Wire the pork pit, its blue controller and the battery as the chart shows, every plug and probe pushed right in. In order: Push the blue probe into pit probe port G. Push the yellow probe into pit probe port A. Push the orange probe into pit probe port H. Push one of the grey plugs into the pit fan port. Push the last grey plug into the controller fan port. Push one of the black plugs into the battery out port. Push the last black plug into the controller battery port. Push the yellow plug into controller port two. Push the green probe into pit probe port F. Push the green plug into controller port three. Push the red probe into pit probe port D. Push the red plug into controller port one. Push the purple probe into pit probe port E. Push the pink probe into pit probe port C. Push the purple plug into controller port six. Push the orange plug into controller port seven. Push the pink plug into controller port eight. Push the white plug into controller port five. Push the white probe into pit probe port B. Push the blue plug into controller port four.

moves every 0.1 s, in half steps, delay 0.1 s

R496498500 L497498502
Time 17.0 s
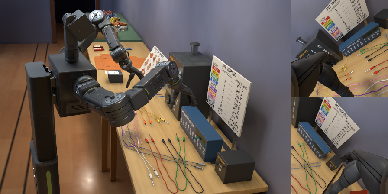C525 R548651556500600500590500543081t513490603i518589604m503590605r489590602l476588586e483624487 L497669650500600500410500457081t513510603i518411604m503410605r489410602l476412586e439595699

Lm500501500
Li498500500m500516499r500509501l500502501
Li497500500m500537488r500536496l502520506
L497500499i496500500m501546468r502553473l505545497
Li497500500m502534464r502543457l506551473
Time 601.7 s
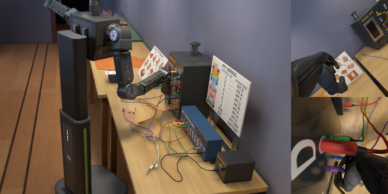C525 R555710731537534587486594469001t510528590i516546591m505538553r491536546l481535542e486682654 L447662822533594508408534479013t514478590i514442592m505463562r492466555l482467550e349592803

hold
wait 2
R504502500
R507500500t505512494i502489494m500499502r500500501l501500501
Rt504503498i500500498m500500505r500499503l501499505
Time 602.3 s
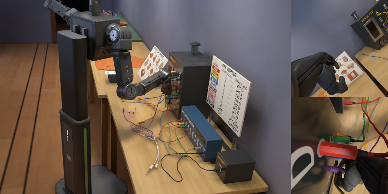C525 R555710731537533587486594470001t510528590i516546591m505538553r491536546l481535542e485682654 L447662822533594508408534479013t514478590i514442592m505463562r492466555l482467550e349592803

R507500500t504496501i499508500m500499508r500498507l501497505
R503502498t504495501i498509500r500498505l500499506
R499502498t504495501i499508501m500499504r500499504
Rt502497500i500503501m500500503r500500504l500500502
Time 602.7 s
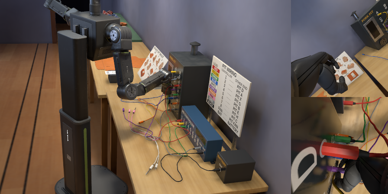C525 R556710731537533587486595471009t514524591i515555591m506536560r492534552l482533548e486682653 L448662822533594507408534479013t514478590i514442592m505463562r492466555l482467550e349592803

Rt500499499m500500503r500500504
R498502501i500499500r500500505
Rt499501500m499501503r500501505
hold
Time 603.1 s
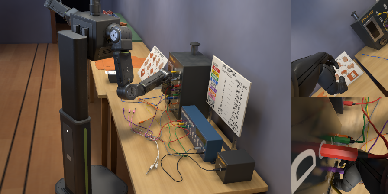C525 R556710731537533587486594471010t514523590i515556592m505536562r492533556l482533550e485682653 L448662822533594508408534479013t514478590i514442592m505463562r492466555l482467550e349592803

hold
Rm500501503
R499500498t500499500
R496496493r499500501
R491490485t500498500i500502500r499500500
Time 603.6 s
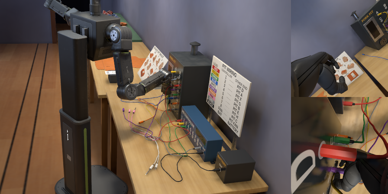C525 R556709731537533587486594470011t514523591i515556592m505537564r492534558l482533550e485682653 L448662822533594508408534479013t514478590i514442592m505463562r492466555l482467550e349592803

R483484475t500498500m500501500
R473480467m500500498
R459480464r500500499
R449480463r501500498
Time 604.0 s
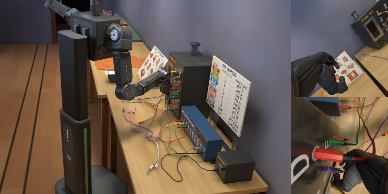C525 R552707726537533587486594470013t514522590i515558592m505537563r491534558l482533550e482681649 L448663822533594507408534479013t514478590i514442592m505463562r492466555l482467550e349592803

R444482466
R446486469e454488463
R457488475
R470492481
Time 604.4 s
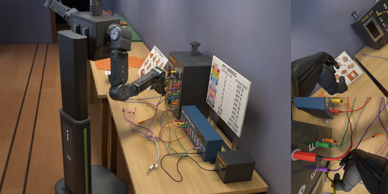C525 R543704721537533587486594470013t514521591i515558592m505537563r492534556l482533550e474679643 L448662822533594507408534479013t514478590i514442592m505463562r492466555l482467550e349592803

R484496489
hold
hold
R499500498
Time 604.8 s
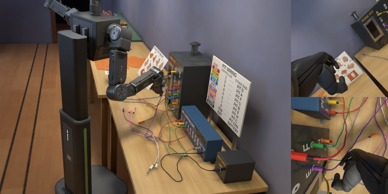C525 R541704720537533587486595471013t514521591i515558592m505537563r492534556l482533550e472679642 L448662822533594507408534479013t514478590i514442592m505463562r492466555l482467550e349592803

hold
R498500497499500498500
R493498497497496495500
R486496499493490488500
R472498500486480478500
R459502502479472466500
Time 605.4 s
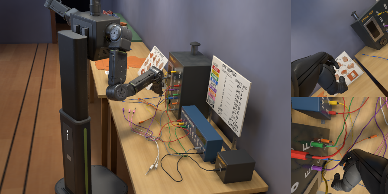C525 R540704720536533587490594468013t514521591i515558592m505537563r492534556l482533550e471678640 L448662822533594507408534479013t514478590i514442592m505463562r492466555l482467550e349592803

R445512503473466460500
R437522503471462457500
R430536500469458456500e469478465
R428546497467458457500e468476466
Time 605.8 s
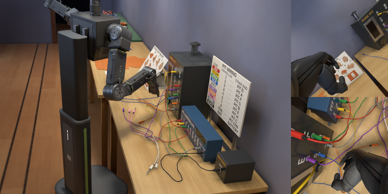C525 R531706721527540588518587455013t514521591i515558592m505537563r492534556l482533550e466675635 L448662822533594507408534479013t514478590i514442592m505463562r492466555l482467550e349592803

R426558494467458457500e467476469
R427566491465458458500e462478476
R426570489465456458500e460478480
R425574485465456458500e460480484
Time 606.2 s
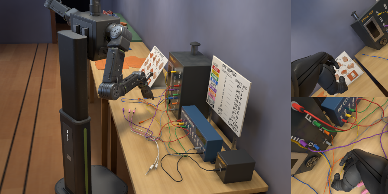C525 R519716720517551584550569448014t514521591i515558592m505537563r492534556l482533550e460672631 L448662822533594507408534479013t514478590i514442592m505463562r492466555l482467550e349592803

R426574482466456460500e463480485
R428570478466456460500e465482489
R430562477467454461500
R433554475465452462500
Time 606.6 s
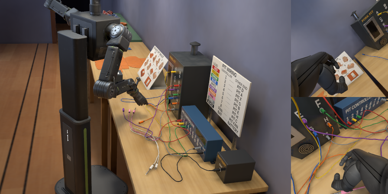C525 R506728717511564576577544453014t514521591i515558592m505537563r492534556l482533550e454668629 L447662822533594507408534479013t514478590i514442592m505463562r492466555l482467550e349592803

R438540472464452463500
R447528474462454465500
R456524478461460467500e495492491
R466524486462466472500
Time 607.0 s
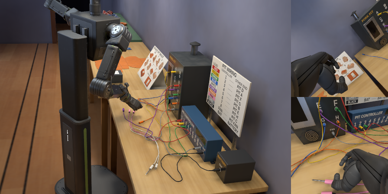C525 R496735713506577564594517470014t514521591i515558592m505537563r492534556l482533550e451666627 L447662822533594508408534479013t514478590i514442592m505463562r492466555l482467550e349592803

R477526493468474478500
R487526498477482486500
R496518500
R497510499493496497500
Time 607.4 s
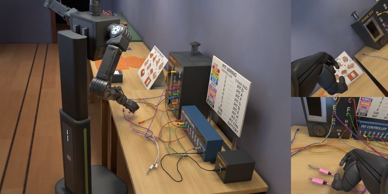C525 R492740711508586551598501482014t514521591i515558592m505537563r492534556l482533550e451667629 L447662822533594508408534479013t514478590i514442592m505463562r492466555l482467550e349592803

hold
R501502497
hold
hold
R507508512
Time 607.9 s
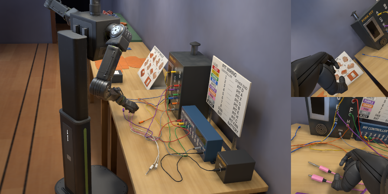C525 R492741711509587549599500483014t514521591i515558592m505537563r492534556l482533550e451667629 L447662822533594508408534479013t514478590i514442592m505463562r492466555l482467550e349592803

R512516528
R517526548
R520532556501500502500e526540550
R516534546e535534542
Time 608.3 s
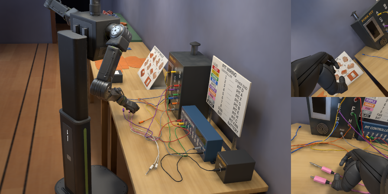C525 R494744716509587549599500483014t514521591i515558592m505537563r492534556l482533550e453672635 L447662822533594508408534479013t514478590i514442592m505463562r492466555l482467550e349592803

R512530528e535526528
R506528510e524514516
R503526501e513510511
R502522499
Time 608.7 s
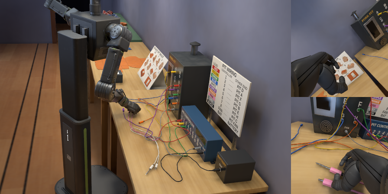C525 R496749721508587549599500483013t514521590i515558592m505537563r492534556l482533550e457675639 L448662822533594508408534479013t514478590i514442592m505463562r492466555l482467550e349592803

R499520498500500500500
hold
Rt497498502
Rt495498503
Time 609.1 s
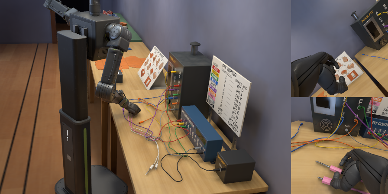C525 R495750721507586550599501483012t518523588i515558592m505537563r492534556l482533550e458675639 L447662822533594508408534479013t514478590i514442592m505463562r492466555l482467550e349592803

Rt494497503
Rt493497504
Rt492497504
R503512501t496503502i500495500
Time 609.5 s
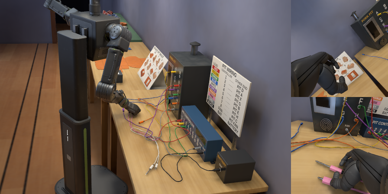C525 R495750721507586550599502483012t518523589i515558592m505537563r492534556l482533550e458675638 L447662822533594508408534479013t514478590i514442592m505463562r492466555l482467550e349592803

R503508501t496503501
R503506501t497503501i501495500
Ri501494500
Rt497501501
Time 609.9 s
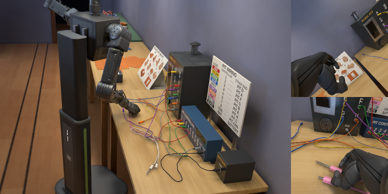C525 R495749721507586550599502483005t518527590i515553592m505537563r492534556l482533550e458675638 L447662822533594508408534479013t514478590i514442592m505463562r492466555l482467550e349592803

R502506499t497501501i500494500
Rt497502501i500494500
Rt497498500i500498499
Rt498501499i501496497m500500499r500500498l500500499
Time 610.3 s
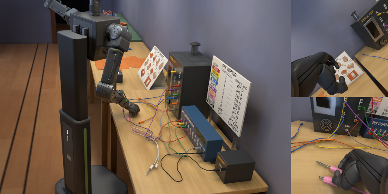C525 R496749721508586550599501483002t517528590i515549593m505537562r492534556l482533550e457675639 L447662822533594508408534479013t514478590i514442592m505463562r492466555l482467550e349592803

Rt498503498i501495496m500500497l501500498
Rr500500497
Rt498505499i501494497m500500497l501501498
Rm500500497r500500498l500500498
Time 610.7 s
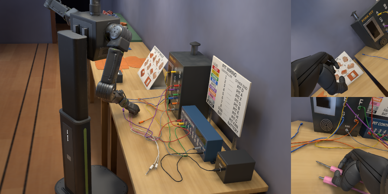C525 R496750721508586550599501483002t517527590i515548592m505537559r492534553l483533547e457675639 L447662822533594508408534479013t514478590i514442592m505463562r492466555l482467550e349592803

Rr500500498l500500498
Rm500500497r500500498l500500498
hold
R502500499500500500500m500500498r500500498l500501498
Rm500500498r500500498
